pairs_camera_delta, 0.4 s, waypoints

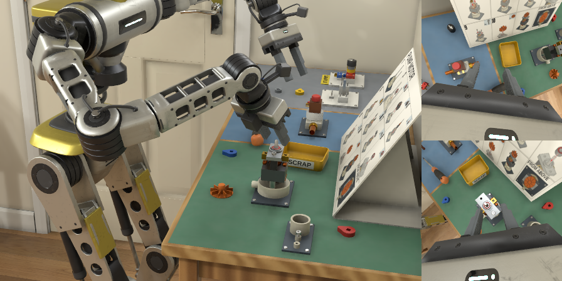R 137 -10 1455, 38 58 73, 74 28 -61, 41. L 216 -171 1735, 39 92 2, -68 30 -67, 52. Base. Camera 753, 1 -91 -42

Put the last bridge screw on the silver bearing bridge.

R: position x=+2 y=+2 z=-6 rotation rx=-0.6 ry=-0.8 rz=+0.5 | base forward=+0 left=+0 turn_left=+0.0
